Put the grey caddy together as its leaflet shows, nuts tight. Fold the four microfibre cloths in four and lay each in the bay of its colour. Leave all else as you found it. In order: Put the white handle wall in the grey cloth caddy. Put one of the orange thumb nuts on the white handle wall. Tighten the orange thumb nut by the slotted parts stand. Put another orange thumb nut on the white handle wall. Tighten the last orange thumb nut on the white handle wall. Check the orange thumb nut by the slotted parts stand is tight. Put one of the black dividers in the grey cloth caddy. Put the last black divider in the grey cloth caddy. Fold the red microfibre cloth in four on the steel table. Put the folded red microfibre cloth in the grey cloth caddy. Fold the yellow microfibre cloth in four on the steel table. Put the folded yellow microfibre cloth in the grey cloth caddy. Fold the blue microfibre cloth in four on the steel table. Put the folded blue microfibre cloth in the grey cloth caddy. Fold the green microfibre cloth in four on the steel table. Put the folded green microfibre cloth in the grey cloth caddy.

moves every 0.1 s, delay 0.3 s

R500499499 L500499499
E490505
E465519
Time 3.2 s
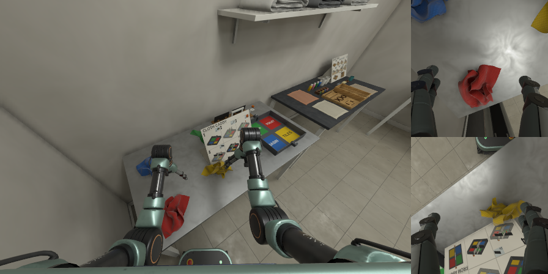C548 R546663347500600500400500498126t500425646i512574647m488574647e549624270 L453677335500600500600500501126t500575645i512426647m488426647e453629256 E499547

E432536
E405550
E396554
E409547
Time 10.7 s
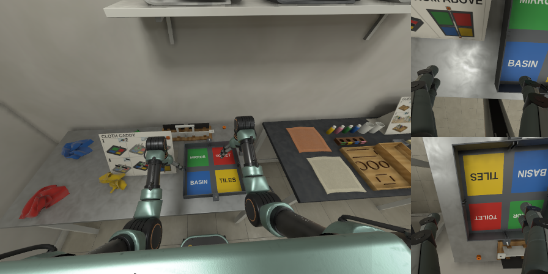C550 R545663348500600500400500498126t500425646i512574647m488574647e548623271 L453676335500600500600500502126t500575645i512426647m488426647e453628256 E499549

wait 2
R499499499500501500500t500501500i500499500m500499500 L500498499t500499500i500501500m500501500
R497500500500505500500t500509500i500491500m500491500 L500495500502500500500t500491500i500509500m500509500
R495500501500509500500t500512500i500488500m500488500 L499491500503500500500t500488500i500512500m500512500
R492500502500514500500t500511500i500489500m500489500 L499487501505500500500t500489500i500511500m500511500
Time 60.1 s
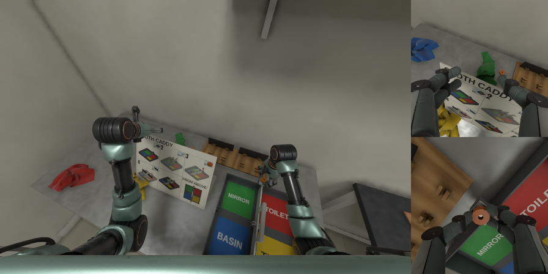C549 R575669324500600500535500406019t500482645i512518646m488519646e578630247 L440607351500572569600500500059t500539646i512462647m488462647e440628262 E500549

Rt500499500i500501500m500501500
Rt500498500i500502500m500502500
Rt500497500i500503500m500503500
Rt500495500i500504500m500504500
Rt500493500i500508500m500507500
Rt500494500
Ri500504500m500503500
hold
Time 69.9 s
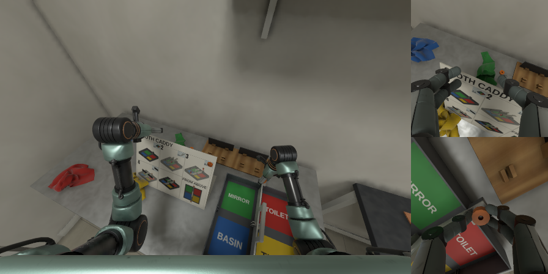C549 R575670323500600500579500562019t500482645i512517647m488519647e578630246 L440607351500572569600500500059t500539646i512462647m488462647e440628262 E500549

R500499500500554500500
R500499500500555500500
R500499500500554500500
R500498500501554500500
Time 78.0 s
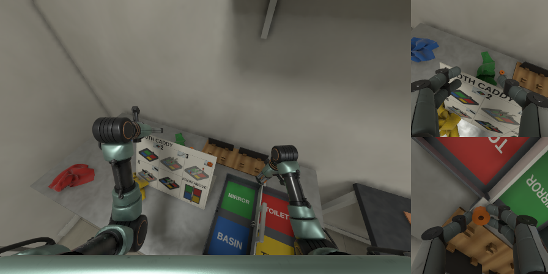C549 R575670323500600500403500477020t500481645i512518646m488519646e579630246 L440607351500572569600500500059t500539646i512462647m488462647e439628262 E500549

R499499499501554500500
R499498499500554501500
R499498499500553501500
R499499499500554500500
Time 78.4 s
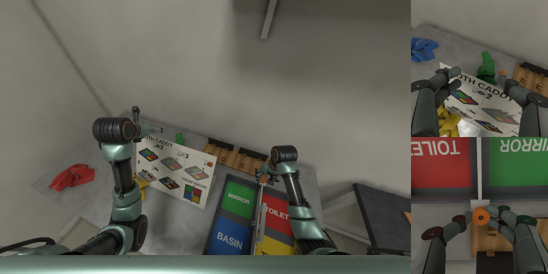C549 R575670323500600501414500551020t500481645i512518646m488519646e579630245 L440607351500572569600500500059t500539646i512462647m488462647e440628262 E500549

R498499499500555500500
R498499500500555500500
R499499500501554500500
R499499500501554500500
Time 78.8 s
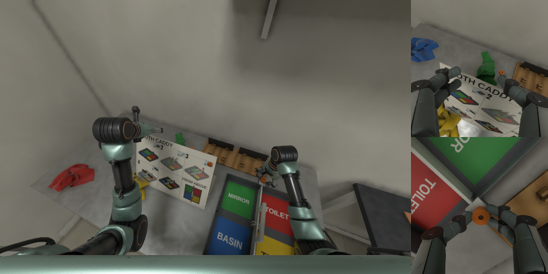C549 R575670323500600500472500596020t500481645i512518646m488519646e578630246 L440607351500572569600500500059t500539646i512462647m488462647e440628262 E500549

R499499500501554500500
R499499500500550500500
R500499500500533500500
R500499500501514500500
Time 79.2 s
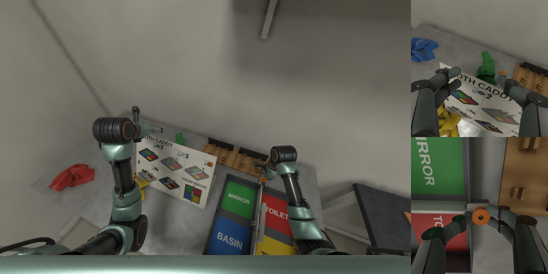C549 R575670323500600500538500592020t500481645i512518646m488519646e578630246 L440607351500572569600500500059t500539646i512462647m488462647e440628262 E500549

hold
hold
R500499500500521500500
R500499500500542500500
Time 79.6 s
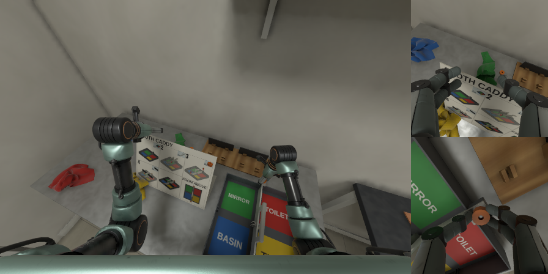C549 R575670323500600500576500565020t500482645i512518646m488519646e578630246 L440607351500572569600500500059t500539646i512462647m488462647e440628262 E500549

R500499500500554500500
R500499500501555500500i500493498m500492497
R500499500501554500500
R500498500500555500500
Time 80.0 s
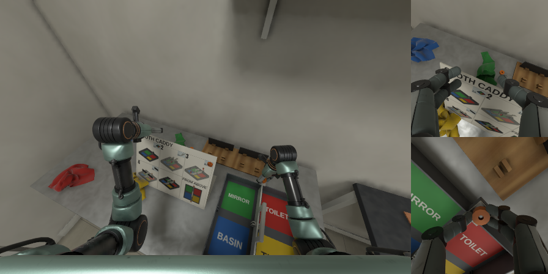C549 R575670323500600500594500533020t500482645i512518646m488519646e578630246 L440607351500572569600500500059t500539646i512462647m488462647e440628262 E500549

R500498500500554500500
R500498500500553500500
R500498499500553500500
R501498499500551500500
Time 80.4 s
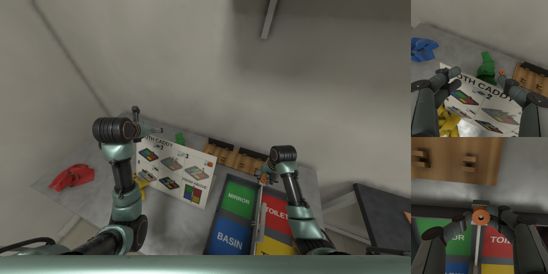C549 R575670324500600500591500458020t500481645i512518646m488519646e578630246 L440607351500572569600500500059t500539646i512462647m488462647e440628262 E500549

R500498499501534500500
R500498499501514500500
hold
hold
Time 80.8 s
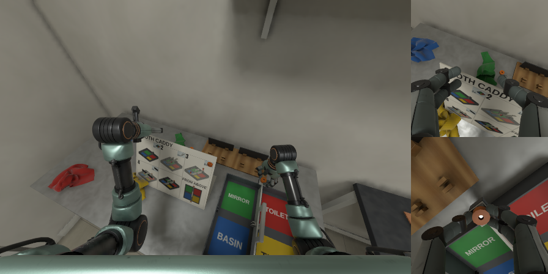C549 R575670324500600500541500409020t500482645i512518646m488519646e578630246 L440607351500572569600500500059t500539646i512462647m488462647e440628262 E500549

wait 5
Rt500505498i500496499m500496499
Rt500499500i500499500m500499500
Rt500498500i500502500m500502500
R499498499t500497500i500503500m500503500
R499498499t500497500i500504500m500504500
Rt500495500i500505500m500505500
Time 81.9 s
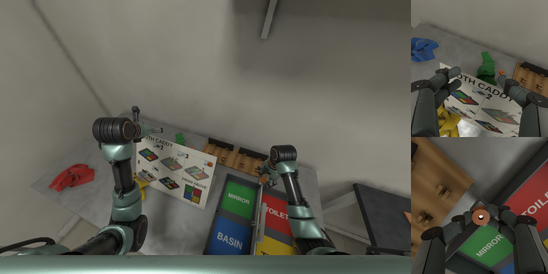C549 R575670324500600501537501407023t500480646i512519647m488520646e578630246 L440607351500572569600500500059t500539646i512462647m488462647e440628262 E500549

Rm500503500
Rt500497500
hold
Rt500499500i500501500
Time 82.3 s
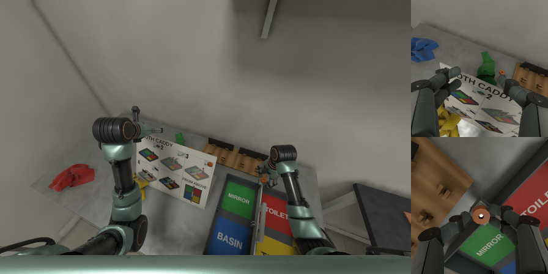C549 R575669324500600501536501407033t500475646i512524647m488525646e578630246 L440607351500572569600500500059t500539646i512462647m488462647e440628262 E500549

hold
hold
Rm500501500
hold
R500500499
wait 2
R500499499
hold
R500499499500497500500
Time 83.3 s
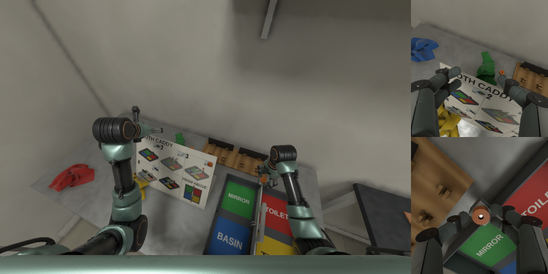C549 R575670324500600501536501407035t500473646i512525647m488526646e578630246 L440607351500572569600500500059t500539646i512462647m488462647e440628262 E500549

R499499499500479500500
R499499499500460500500
R499499499500449500500
R499499498500447500500
R499499498500446499500
R500499498500447499500
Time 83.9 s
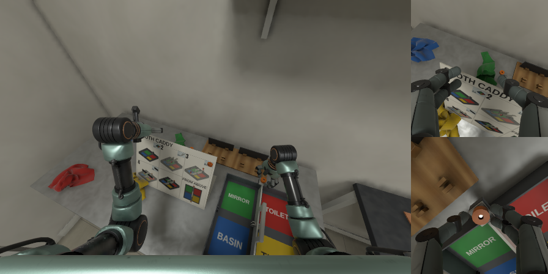C549 R575670324500600501567500426035t500473646i512525647m488526646e578630246 L440607351500572569600500500059t500539646i512462647m488462647e440628262 E500549

R500499498500447500500
R500499498500447500500
R500499498500446500500
R500499498500446500500
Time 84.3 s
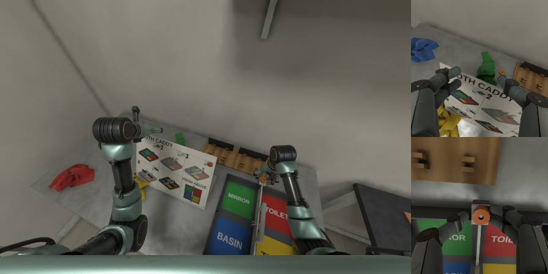C549 R575670324500600501600500492035t500473646i512525647m488526646e578630246 L440607351500572569600500500059t500539646i512462647m488462647e440628262 E500549

R500499498500446500500
R500499498500447499500
R501499499500447499500
R500499499500447500500
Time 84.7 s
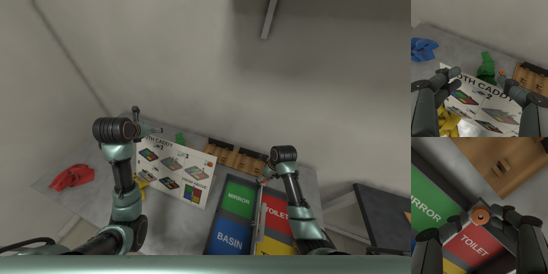C549 R575670323500600500578500563035t500473646i512525647m488526646e578630246 L440607351500572569600500500059t500539646i512462647m488462647e440628262 E500549

R501499499500446500500
R501500499500446500500
R501499499500447500500
R500499499500446500500
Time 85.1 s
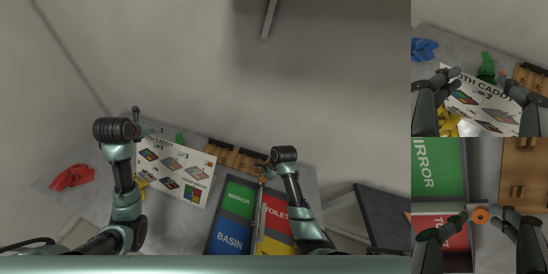C549 R575670323500600500524499597035t500473646i512525647m488526646e578630245 L440607351500572569600500500059t500539646i512462647m488462647e440628262 E500549

R500499500500447499500
R500499500500446499500
R500499500500447500500
R501499500500447500500
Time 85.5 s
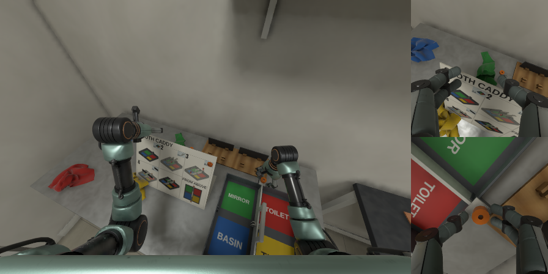C549 R575670323500600500443499582035t500473646i512525647m488526646e579630245 L440607351500572569600500500059t500539646i512462647m488462647e440628262 E500549

R501499500500447500500
R500499500500447499500
R499499500500447499500
R499499500500447500500
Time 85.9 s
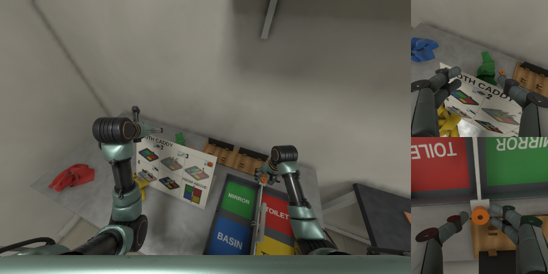C549 R576670323500600500402500520035t500473646i512525647m488526646e579629246 L440607351500572569600500500059t500539646i512462647m488462647e440628262 E500549

R500499500500446500500
R500499500500450500500
R500499499500467500500
hold
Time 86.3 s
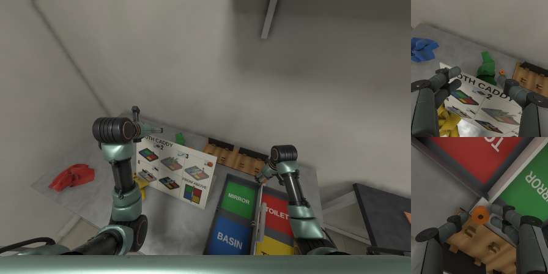C549 R575670324500600500414500448035t500473646i512525647m488526646e579629246 L440607351500572569600500500059t500539646i512462647m488462647e440628262 E500549

R500499499501498500500
hold
hold
Rt500504500i500496500m500497500
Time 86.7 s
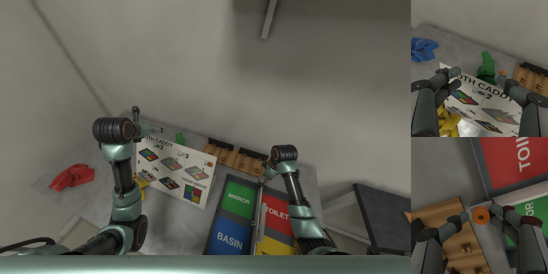C549 R575670324500600500440500420035t500473646i512525647m488526646e579629246 L440607351500572569600500500059t500539646i512462647m488462647e440628262 E500549

Rt500505500i500495500m500496500
Rt500505500
Rt500505500i500495500m500496500
Rt500505500i500495500m500496500
Rt500505500i500495500m500496500
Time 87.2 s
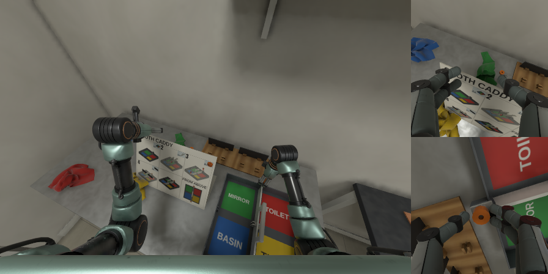C549 R575670324500600501440500420030t500476646i512523647m488524646e579629246 L440607351500572569600500500059t500539646i512462647m488462647e440628262 E500549

Rt500503500i500499500m500501500
Rt500505498i500497499m500497499
Rt500509496i500493497m500493498
Rt500511496i500491497m500491498
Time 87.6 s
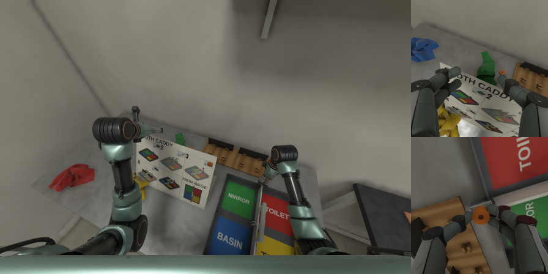C549 R575669324500600501440500420021t500481646i512519647m488521646e579629246 L440607351500572569600500500059t500539646i512462647m488462647e440628262 E500549

Rt500508497i500493498m500493498
R499499499t500508497i500493498
Rt500509497
Ri500492498m500493498
hold
R499499499500503500500t500510496
R500499499500521500500
R500499498500541500500
R500499498500553500500t500509497i500494498m500494498
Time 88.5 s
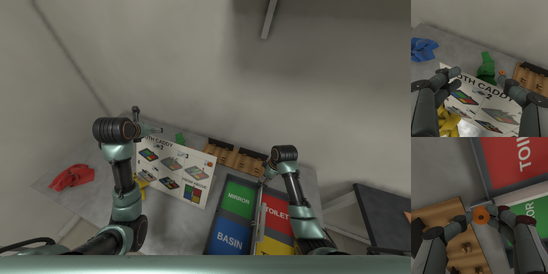C549 R575670324500600501439500421019t500482645i512518646m488519646e579629246 L440607351500572569600500500059t500539646i512462647m488462647e440628262 E500549

R500499498500555500500
R499499498500554500500
R499499498500554500500
R499499498500555500500
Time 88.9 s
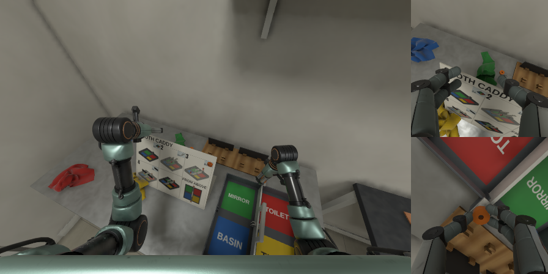C549 R576670324500600500403500474019t500482645i512518646m488519646e579630246 L440607351500572569600500500059t500539646i512462647m488462647e440628262 E500549

R499499498501555501500
R499499499501554500500
R499499499500550500500
R499499499500534500500
